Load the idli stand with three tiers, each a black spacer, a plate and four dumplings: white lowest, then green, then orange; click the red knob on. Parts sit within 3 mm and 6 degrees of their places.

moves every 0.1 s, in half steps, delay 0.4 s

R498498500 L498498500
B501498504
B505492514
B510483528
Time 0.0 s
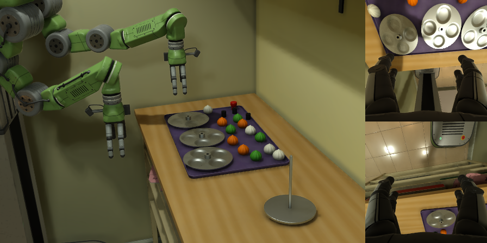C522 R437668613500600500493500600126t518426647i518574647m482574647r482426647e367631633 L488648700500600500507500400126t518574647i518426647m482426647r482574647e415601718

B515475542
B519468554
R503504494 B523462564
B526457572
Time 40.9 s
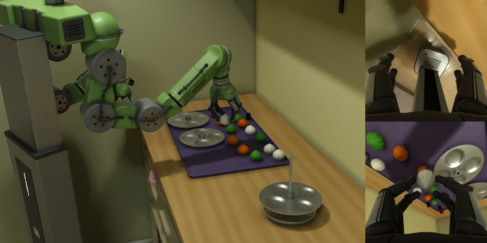C522 R532669662512596524410500544035t519474646i518526647m482521645r482479645e463649627 L426689735500600500583500444126t518574647i518426647m482426647r482574647e368653691

R515490383499520502500
R515492383499518502500
R515490383498518499500
R514490385498520499500
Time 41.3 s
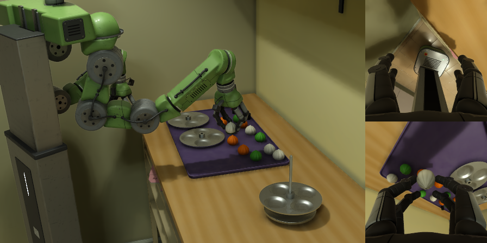C522 R536667638515596522417500556035t519475646i518526647m482521645r482480645e460647620 L426689735500600500583500444126t518574647i518426647m482426647r482574647e368653691

R514488385498520499500
R514488385498520499500
R514490385498520499500
R514490385498520499500
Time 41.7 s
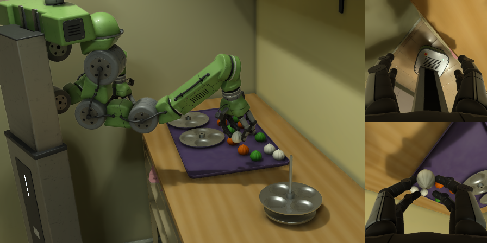C522 R539666614517596520426500567035t519475646i518526647m482521645r482480645e462644613 L426689735500600500583500444126t518574647i518426647m482426647r482574647e368653691

R514490385498520499500
R514490385498520499500
R518490387498520499500
R525494390498520499500
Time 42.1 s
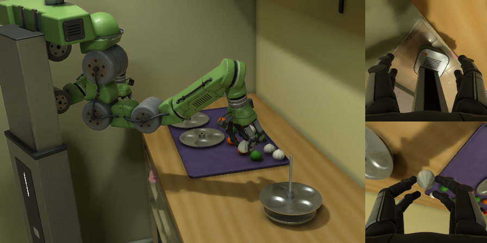C522 R542664591520596517436499577035t519475646i518526647m482521645r482480645e466640605 L426689735500600500583500444126t518574647i518426647m482426647r482574647e368653691

R530500397498518499500
R535506421498516499500
R539512445498514499500
R542526462498510499500
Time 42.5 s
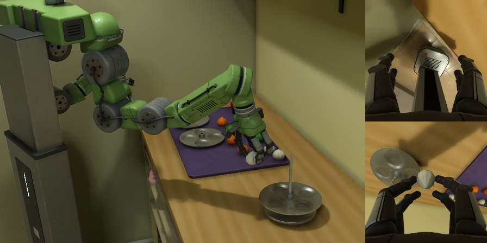C522 R546662567522596514447499585035t519475646i518525647m482521645r482480645e473637595 L426689734500600500583500444126t518574647i518426647m482426647r482574647e368653691

R541540468498508499500
R529546480499506497500
R512540493
R502524501
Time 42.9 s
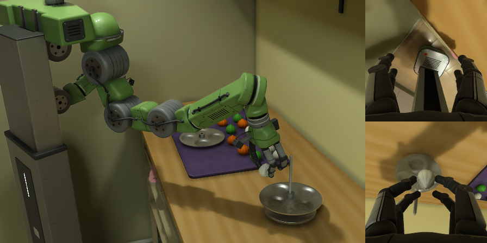C522 R554664551523597512456499590034t519475646i518525647m482521645r482480645e481636584 L426689734500600500583500444126t518574647i518426647m482426647r482574647e368653691

hold
R496498503498500499500
hold
hold
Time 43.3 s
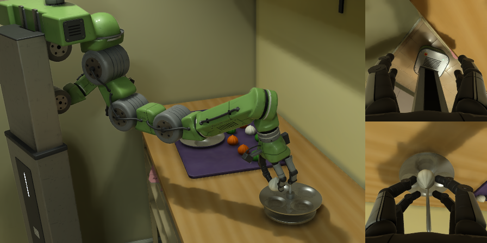C522 R559673547523597512459499591034t519475646i518525647m482521645r482480645e485639581 L426689734500600500583500444126t518574647i518426647m482426647r482574647e368653691

hold
hold
R496496503
hold
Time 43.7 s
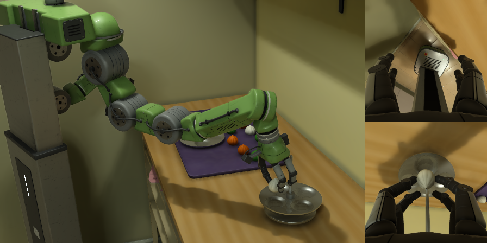C522 R559674547524597511459500591034t519475646i518525647m482521645r482480645e485640582 L426689734500600500583500444126t518574647i518426647m482426647r482574647e368653691

R496498503
hold
R497498501
hold
R497504501
R497518501
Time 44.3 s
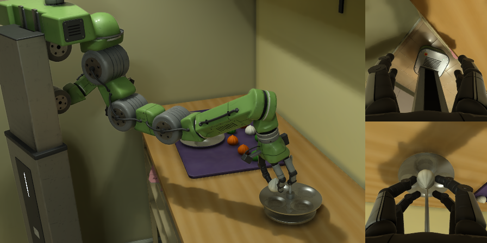C522 R559674548524597511459500591034t519475646i518525647m482521645r482480645e485640582 L426689734500600500583500444126t518574647i518426647m482426647r482574647e368653691

R497532501
R498540499
R498538499
R497528501
R497516501t500502500i500497499
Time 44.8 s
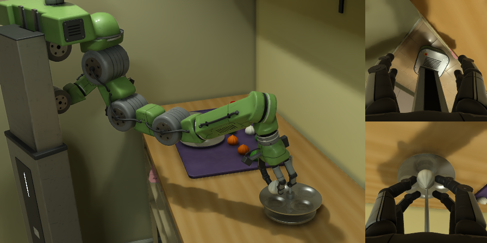C522 R559676548524597511459500591034t519475646i518525647m482521645r482480645e485641582 L426689734500600500583500444126t518574647i518426647m482426647r482574647e368653691

Rt500499500i500499500
Ri500501500m500501500r500499500
Rt500498500i500502500m500502500r500498500
Rt500498500i500503500m500503500r500497500
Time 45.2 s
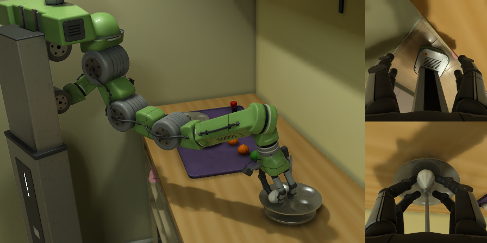C522 R559684548524597511459500591034t519475646i518525647m482521645r482480645e484645583 L426689734500600500583500444126t518574647i518426647m482426647r482574647e368653691

Rt500497500i500503500m500504500r500495500
Rt500496500i500505500m500508501r500492501
Rr500492501
Rm500506501r500494501
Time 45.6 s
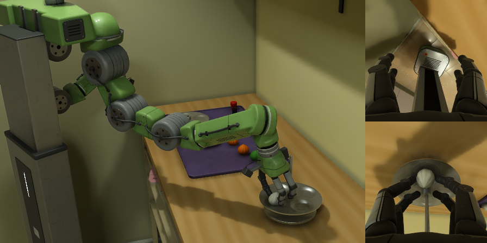C522 R559684548524597511459500591038t519473647i518527647m482522645r482479645e484646583 L426689734500600500583500444126t518574647i518426647m482426647r482574647e368653691

Rt500499500
Rr500498500
hold
Rr500499500
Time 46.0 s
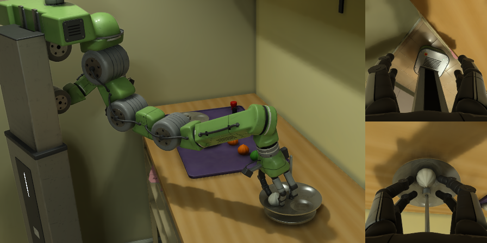C522 R559684548524597511459500591046t519469647i518531647m482529646r482471646e484646583 L426689734500600500583500444126t518574647i518426647m482426647r482574647e368653691

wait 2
R497482501
R495462502
R491436505
R482424511
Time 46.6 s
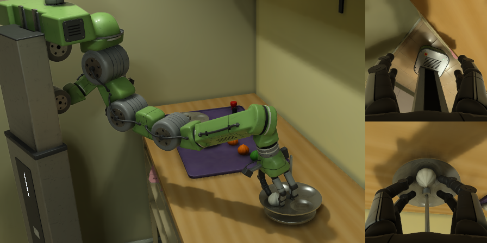C522 R559684548524597511459500591047t519468647i518532647m482531646r482468646e484646583 L426689734500600500583500444126t518574647i518426647m482426647r482574647e368653691

R463426527499502502500
R450444545t500497500i500503500m500503500r500497500
R455466567501502503500
R468482587501504503500
